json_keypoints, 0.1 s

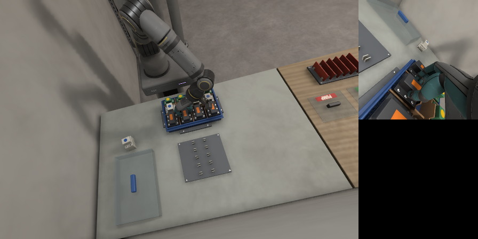R 372 88 74, -2 -2 -100, 1 -100 2, 26, tips 12 19 105, 18 57 105, 4 58 106. Base. Camera 781 102 773, -48 -6 -87, 19 97 -17
{"arm": {"points": [375.3, 89.6, 193.9, 372.3, 110.7, 73.6, 372.7, 64.9, 74.3], "thumb": [12.1, 19.1, 104.9], "index": [17.8, 57.2, 105.5], "middle": [3.5, 57.7, 105.7]}, "base": [0.0, 0.0, 0.000]}

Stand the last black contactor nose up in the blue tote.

{"arm": {"points": [375.2, 90.3, 205.5, 372.1, 112.5, 85.2, 372.5, 64.5, 85.9], "thumb": [12.1, 18.1, 103.9], "index": [17.8, 59.2, 104.5], "middle": [3.5, 59.7, 104.6]}, "base": [0.0, -0.1, 0.000]}
